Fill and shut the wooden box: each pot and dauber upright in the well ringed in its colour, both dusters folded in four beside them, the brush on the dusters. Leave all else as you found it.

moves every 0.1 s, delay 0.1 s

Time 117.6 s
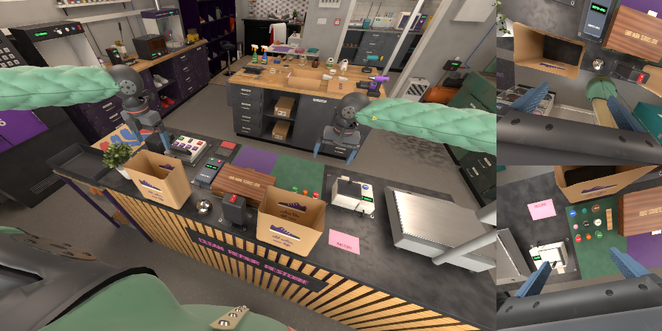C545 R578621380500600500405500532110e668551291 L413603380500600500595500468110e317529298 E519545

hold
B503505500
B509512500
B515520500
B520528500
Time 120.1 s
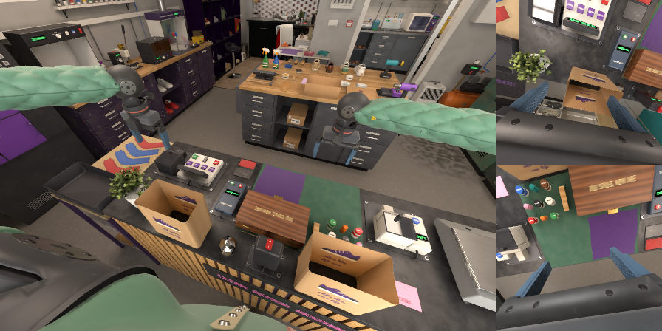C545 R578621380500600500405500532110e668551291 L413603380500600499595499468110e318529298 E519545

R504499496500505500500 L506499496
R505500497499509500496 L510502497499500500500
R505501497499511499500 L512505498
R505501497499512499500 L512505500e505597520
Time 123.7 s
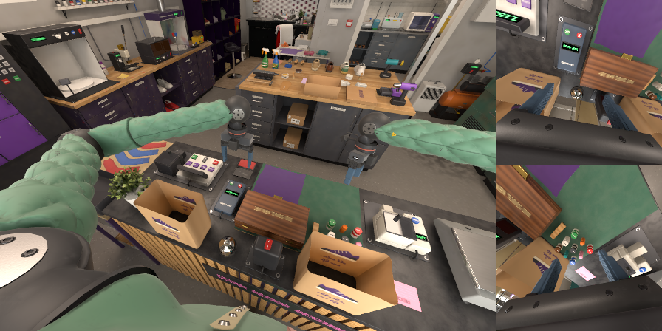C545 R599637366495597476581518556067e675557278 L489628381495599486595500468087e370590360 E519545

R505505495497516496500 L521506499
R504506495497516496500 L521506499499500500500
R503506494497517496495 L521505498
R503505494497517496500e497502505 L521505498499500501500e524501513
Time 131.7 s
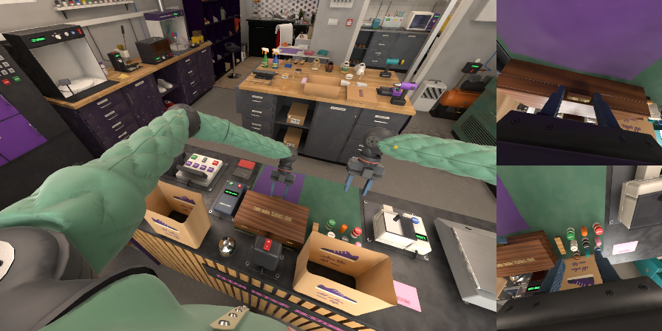C545 R603648360489594467595500469055e675559275 L533689380477576439594500465052e440581383 E519545

hold
L499498499500500500497
hold
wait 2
L498499499500500500497
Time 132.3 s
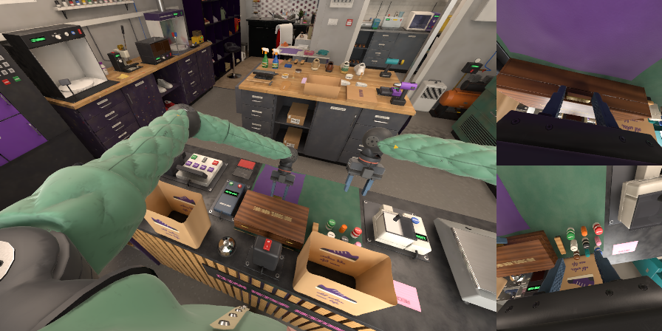C545 R603648360489594467595500469055e675559275 L533688380477576439594500465049e440581383 E519545

hold
L499499499500500500497
hold
L499499500500500499497
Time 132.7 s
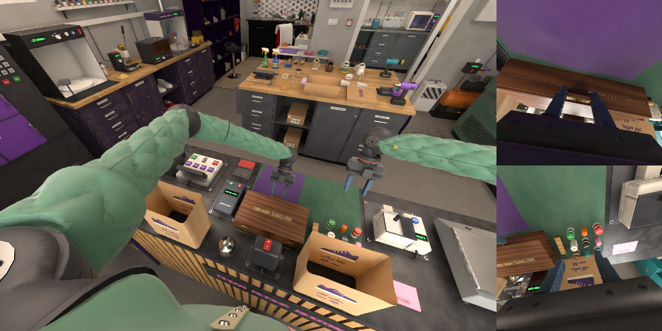C545 R603648360489594467595500469055e675559275 L533689380477576439594500465044e440582383 E519545

Le508503499
hold
hold
L499495500502500500500
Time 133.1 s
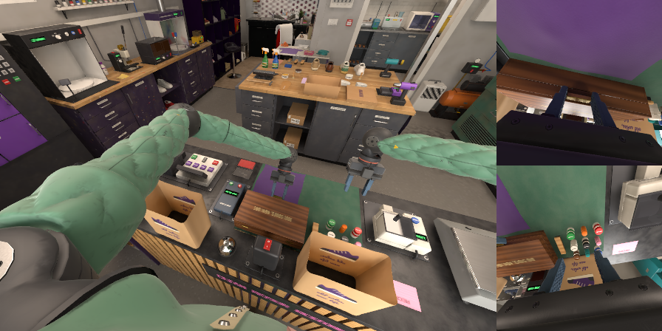C545 R603648360489594467595500469055e675559275 L533689381478576439594499465044e440581384 E519545

L499492499504500500500
L499489499504500499500
L499486498504500498500
L498483497505500498500
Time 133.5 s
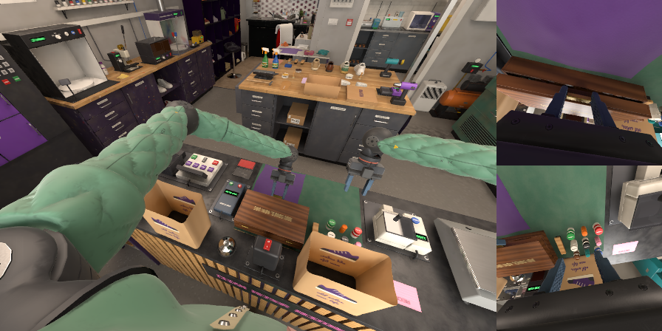C545 R603648360489594467595500469055e675559275 L533686380478579443594500465044e437577384 E519545

L498481496505500498500
L497478495506500498500e496486502
L497477493507500498500e495484502
L496477492507500497500e494484502
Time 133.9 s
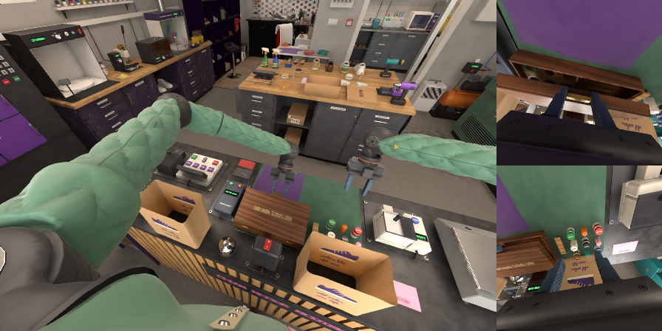C545 R603648360489594467595500469055e675559275 L533678378481585450594500465044e432569385 E519545

L496479492506500498500e496485502
L497487495503500499500e502494501
Le504502500
L499498499500500500500
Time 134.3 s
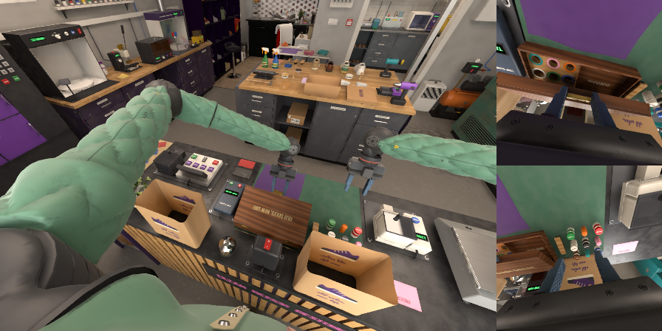C545 R604648360489594467595500469055e675559275 L532671376484588456594500465044e429563386 E519545

hold
L499497499
L498492497502500499500
L497487494504500498500
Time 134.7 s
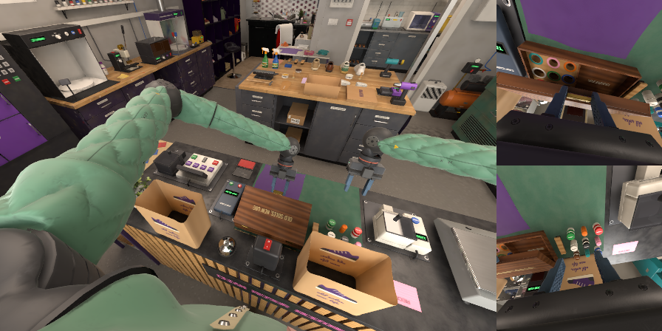C545 R603648360489594467595500469055e675559275 L532671376484589457594500465044e428563385 E519545

L495482490505501498500
L494480488506500498500
L494479486507500497500
L493479484508500497500
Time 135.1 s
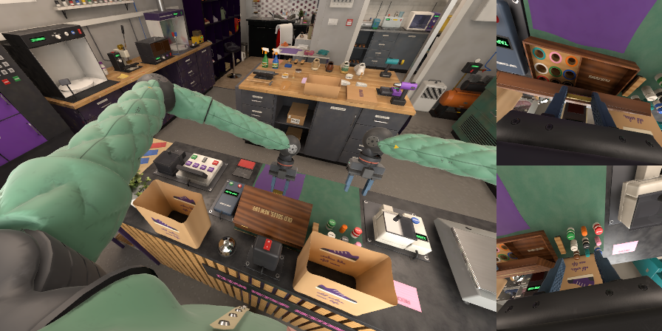C545 R603648360489594467595500469055e675559275 L530664372487593465594500465044e422556385 E519545

L493480483508500497500
L492480481508500497500e492483499
L492482480507500497500
L491483480507500497500
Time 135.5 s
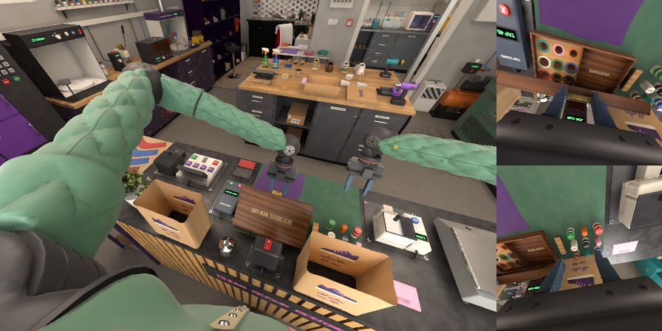C545 R604649360489594467595500469055e675559275 L528656364491597477594500465044e417548385 E519545

L491485479507500497500
L491486478508500497500
L490487477508500497500e498490498
L490489476507500497500e497490499
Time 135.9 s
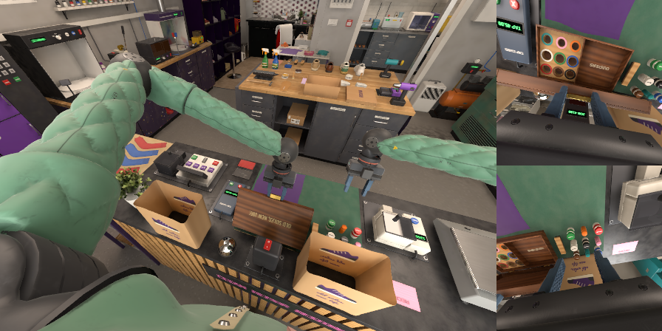C545 R604649360489594467595500469055e675560275 L524650355496599489594500465044e413542384 E519545

L490490475507500497500
L490492476508500497500
L490494477507501498500
L491495479506501498500
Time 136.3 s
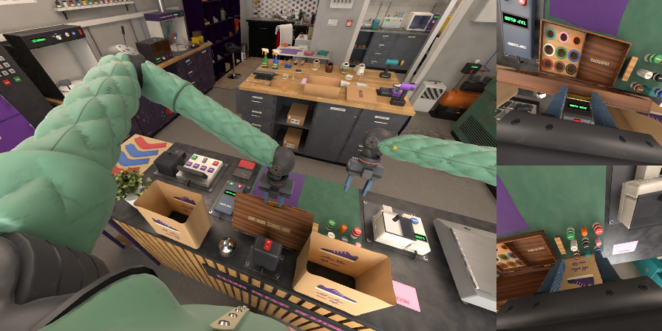C545 R604649360489594467595500469055e675560275 L520647345501600501594500465044e412540384 E519545

L492497483505500498500
L494498487504500499500e503499501
L495499491502501499500
L497499494501501500500
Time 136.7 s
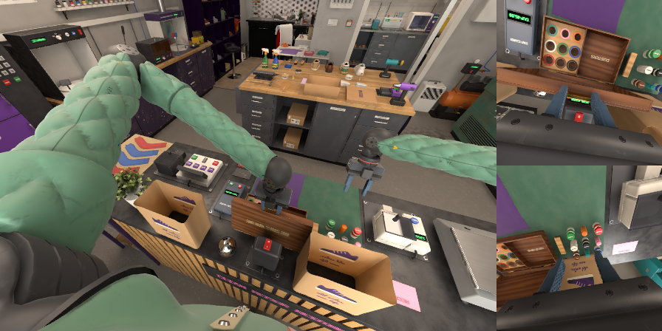C545 R604648360489594467595500469055e675559276 L518645339503600509594500465044e413539384 E519545

hold
L498499499500500500500
hold
hold
L498499497
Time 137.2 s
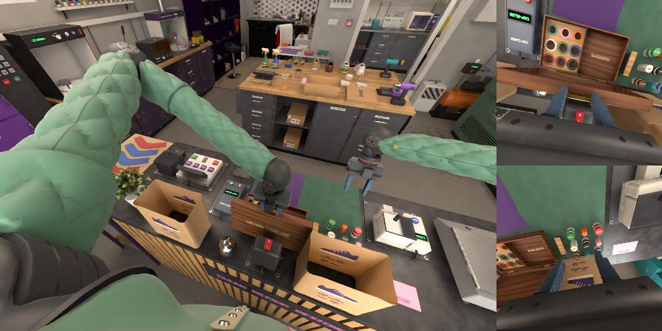C545 R604648360489594467595500469055e675559275 L518645338503600509594500465044e413539384 E519545

L498500494
L497500493
L497500493
L497500493500500500500
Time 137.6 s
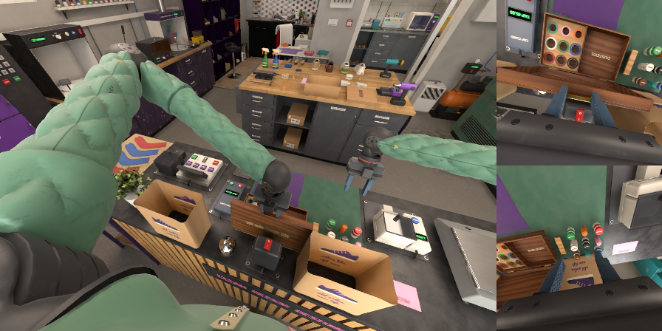C545 R604648360489594467595500469055e675559275 L517645336503600509594500465044e414540384 E519545

L497500493
L498500494
L498500495
L498500496
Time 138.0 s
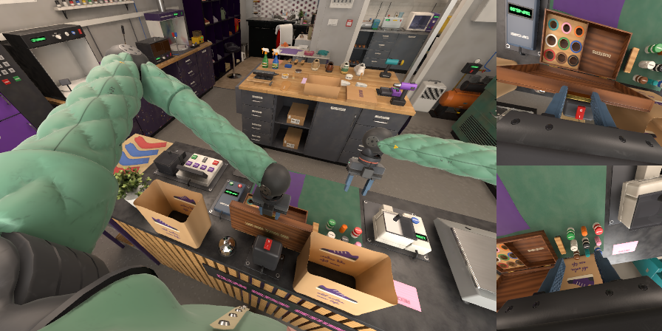C545 R604648360489594467595500469055e675559275 L516646334503599510594500465044e414540384 E519545

L499500497
hold
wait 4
L499501496
L498501494499500500500
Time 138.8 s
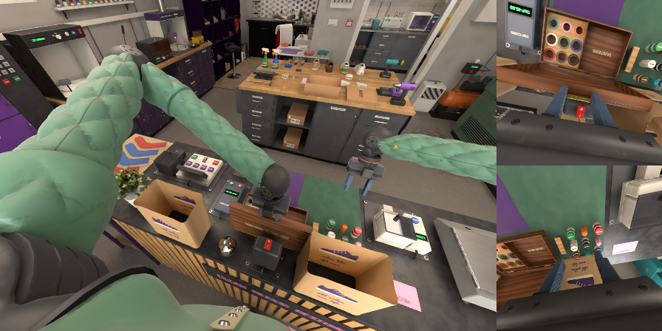C545 R604648360489594467595500469055e675559275 L516646333503599510594500465044e414541384 E519545

L498501493498500500500
L498501493
hold
hold
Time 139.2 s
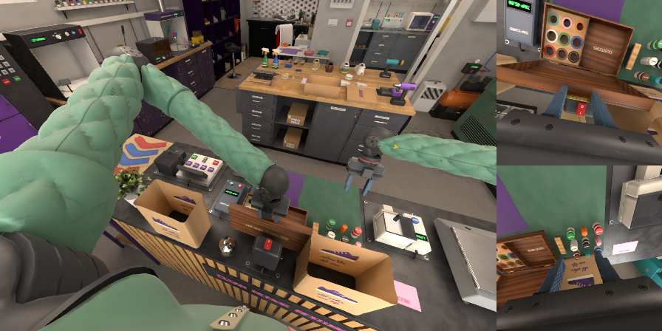C545 R604648360489594467595500469055e676559275 L515646331503600508594500465044e414542384 E519545

hold
L501499502
L502499505500501499500
L502499506501501499500e500498499
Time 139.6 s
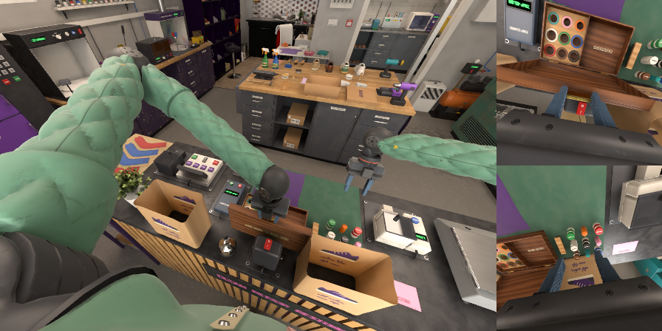C545 R604648360489594467595500469055e675559276 L516646332503600508594500465044e414541384 E519545

L502499505502500499500e501498500
L501499503e500498500
Le498501500
hold
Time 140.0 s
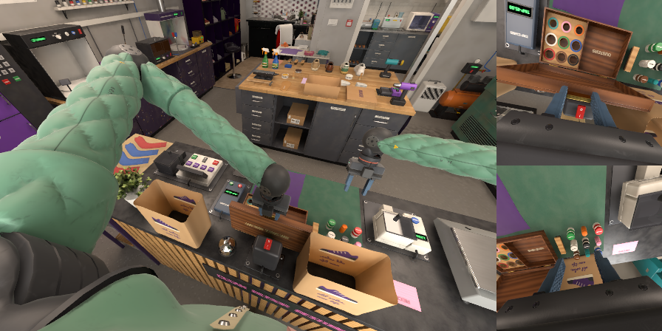C545 R604648360489594467595500469055e675559275 L516646334504600509594500465044e414540384 E519545

hold
L499498499500500500500
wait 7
L499498499500500500512
L499499499
hold
hold
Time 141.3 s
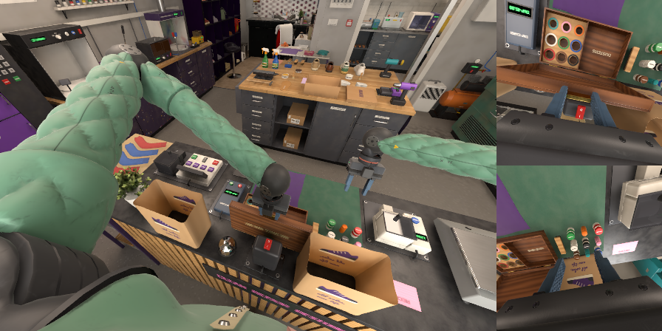C545 R604648360489594467595500469055e675559275 L516646334503600509594500465044e414540384 E519545

hold
hold
hold
L498499499
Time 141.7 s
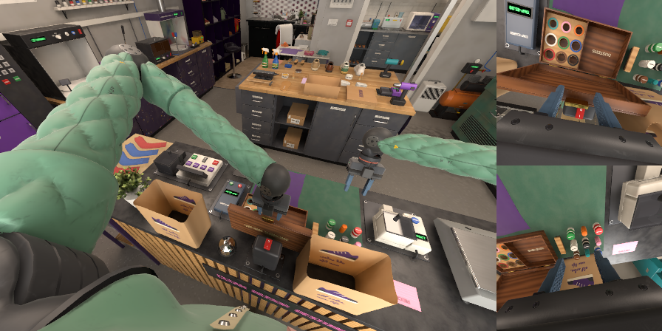C545 R604648360489594467595500469055e675559275 L516646334503600509594500465056e414540384 E519545

hold
hold
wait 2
E492499
E472496
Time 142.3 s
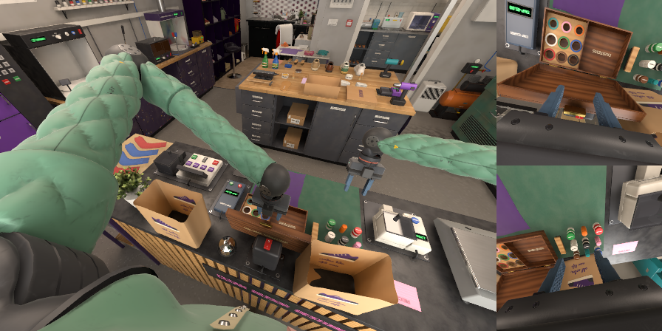C545 R603648361489594467595500470055e675559277 L516646334503600509594500466056e413540383 E519545

E442493
E411489
E382485
E361482
